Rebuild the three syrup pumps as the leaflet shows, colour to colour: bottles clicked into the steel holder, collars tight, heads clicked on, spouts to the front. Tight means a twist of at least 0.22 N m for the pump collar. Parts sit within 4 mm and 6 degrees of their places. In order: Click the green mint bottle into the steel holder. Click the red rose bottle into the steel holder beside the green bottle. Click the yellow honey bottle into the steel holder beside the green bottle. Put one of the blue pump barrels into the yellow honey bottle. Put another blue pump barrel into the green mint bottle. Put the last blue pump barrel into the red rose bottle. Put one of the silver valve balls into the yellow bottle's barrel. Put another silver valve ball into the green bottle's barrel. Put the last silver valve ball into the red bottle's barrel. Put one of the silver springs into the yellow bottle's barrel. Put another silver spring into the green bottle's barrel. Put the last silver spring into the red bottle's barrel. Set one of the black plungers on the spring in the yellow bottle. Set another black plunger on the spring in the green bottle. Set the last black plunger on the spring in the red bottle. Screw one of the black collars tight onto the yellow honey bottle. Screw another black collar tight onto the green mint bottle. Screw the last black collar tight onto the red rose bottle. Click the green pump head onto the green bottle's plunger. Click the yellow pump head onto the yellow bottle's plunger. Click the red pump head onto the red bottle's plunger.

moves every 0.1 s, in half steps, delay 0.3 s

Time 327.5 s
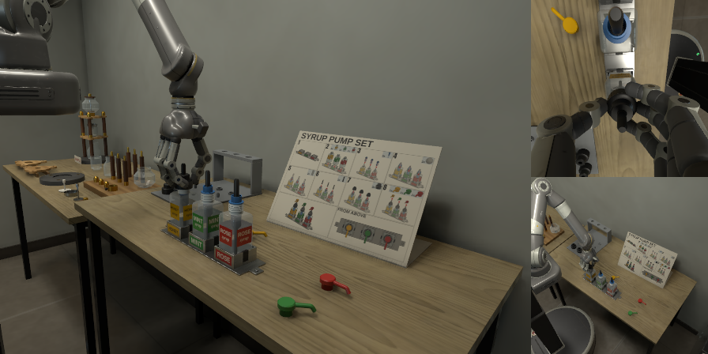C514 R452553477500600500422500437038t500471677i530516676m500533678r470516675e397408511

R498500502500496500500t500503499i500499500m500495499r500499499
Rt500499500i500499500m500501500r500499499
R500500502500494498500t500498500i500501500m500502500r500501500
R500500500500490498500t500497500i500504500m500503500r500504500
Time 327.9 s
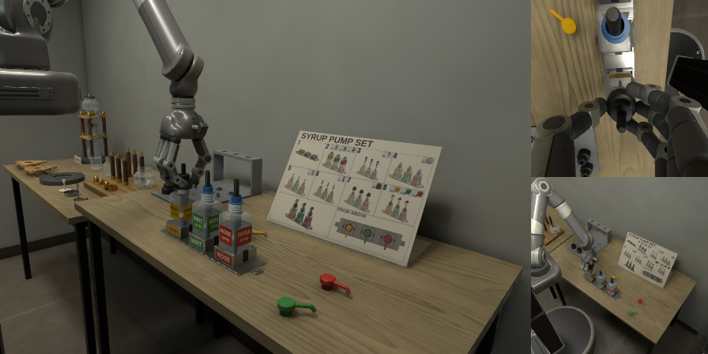C514 R451553477499600500422499438039t500470677i530518676m500533678r470518676e398408511

R498500500500474500500t500496500i500505500m500504500r500505500
R500500500500454500500t500489500i500519502m500512500r500517502
R500500500502430500500t500490499i500518502m500509500r500518502
R498500500500410500500t500493499i500515502m500504500r500515502e517478477
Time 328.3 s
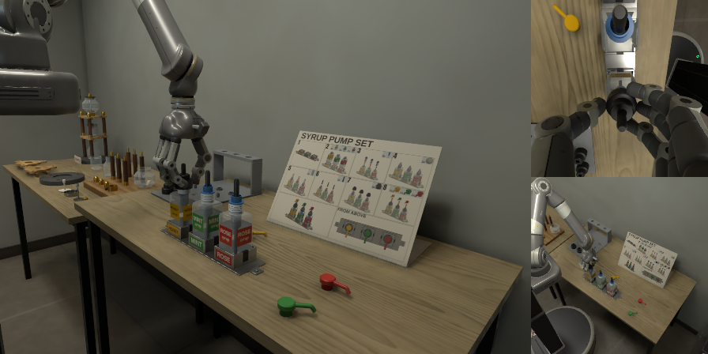C514 R451553477500600500429500430046t500467677i530520676m500536678r470520675e398407510

R498500500500402500500m500497500r500508501
R496498502500400500500m500495500
R496498500500400500500
R498500498500402500500i500501500r500501500
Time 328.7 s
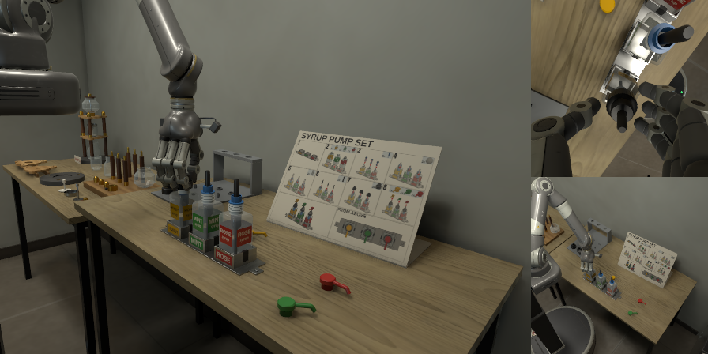C514 R451553477500600500484500401062t500458676i530538678m500544678r470537678e402403505

R498500498500402502500
R498500500500400502500e524480469
R498500498500400500500
R498500498500402500500
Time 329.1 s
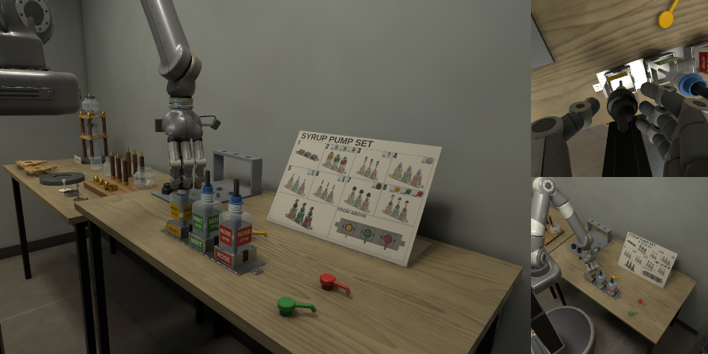C514 R450553477500600500557500418059t500458676i530539678m500540678r470539678e407397498

R500498498502402500500
R500500496500400500500e528484464
R500500496500400500500
R500500498500402502500
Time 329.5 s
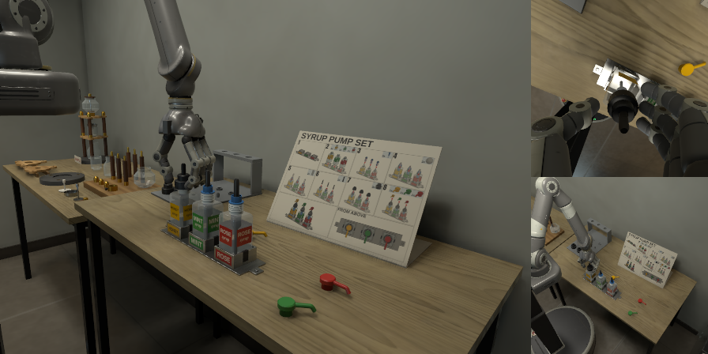C514 R450553477500600500598500481059t500458676i530539678m500540678r470539678e414392489

R502500498500402502500
R502500496500400500500
R500500498500400500500
R500498498500402500500e518494469
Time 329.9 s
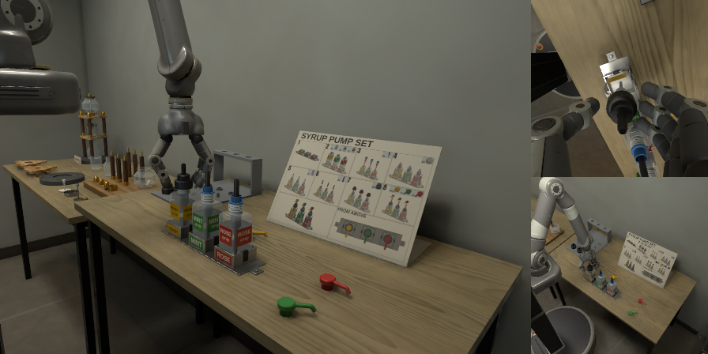C514 R450553476500600500584500555059t500458676i530539678m500540678r470539678e420390481

R502500498500404500500
R502500498500406500500
R502500500500422500500
R502500500500444500500
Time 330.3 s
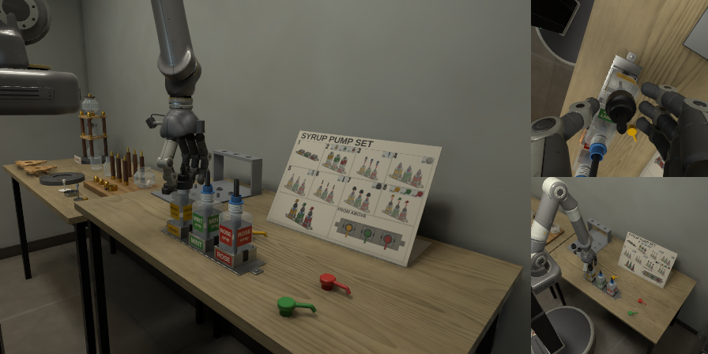C514 R450553475500600500522500598059t500458676i530539678m500540678r470539678e425388473

R502500502500472502500
hold
R500500500
hold
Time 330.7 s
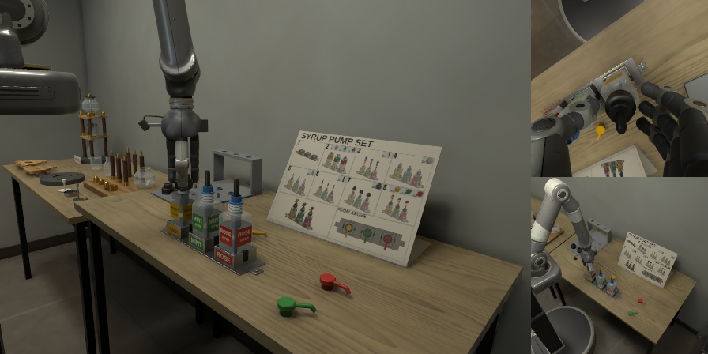C514 R451553476500600500477500597059t500458676i530539678m500540678r470539678e427388470

Rt500504500i500496500m500496500r500496500
Rt500512500i500488500m500488500r500488500
Rt500512500i500488500m500488500
Rt500503500i500498500m500498500r500499500
R500500500500502500500t500510497i500496499m500495499r500497499
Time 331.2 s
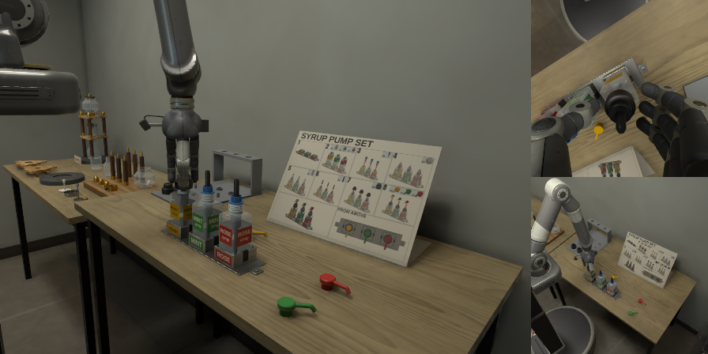C514 R451553476500600500478500597055t500459676i530538678m500538678r470537678e427388470

Rt500520492i500492497m500489496r500492497
R500500500500506500500t500527489i500487496m500484495r500486496
R498498500500524498500m500484495
R498498502500546498500t500526491i500491498m500480495r500491498e487500513
